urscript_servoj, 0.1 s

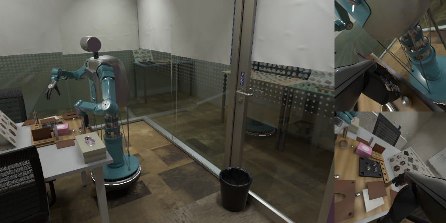R joints 28 61 -19 128 71 -72 -1, 417 -248 949, 0 1 -100, 71 71 0, 96, tips 15 -20 119, 21 113 120, 4 114 121. L joints 20 53 -52 128 68 -63 -51, 242 138 780, 0 0 -100, 24 97 0, 17, tips 15 -29 125, 24 -59 125, 6 -62 125. Torso joints 298. Base. Camera 530 2005 1517, -45 -82 -34, -87 49 -2
servoj([0.4803, 1.0714, -0.3237, 2.2358, 1.2393, -1.2525, -0.0100]) # right
rq_move(0) # right
set_thumb([0.015, -0.020, 0.119]) # right
set_index([0.021, 0.113, 0.120]) # right
set_middle([0.004, 0.114, 0.121]) # right
servoj([0.3487, 0.9188, -0.9160, 2.2278, 1.1851, -1.1061, -0.8907]) # left
rq_move(210) # left
set_thumb([0.015, -0.029, 0.125]) # left
set_index([0.024, -0.059, 0.125]) # left
set_middle([0.006, -0.062, 0.125]) # left
set_torso([0.298])
set_base([0.000, 0.000, 0.0000])

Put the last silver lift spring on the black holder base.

set_thumb([0.016, -0.020, 0.119]) # right
set_index([0.021, 0.114, 0.120]) # right
servoj([0.3553, 0.9240, -0.9079, 2.2478, 1.1874, -1.1150, -0.8658]) # left
rq_move(252) # left
set_thumb([0.016, -0.040, 0.122]) # left
set_index([0.023, -0.056, 0.124]) # left
set_middle([0.006, -0.056, 0.123]) # left
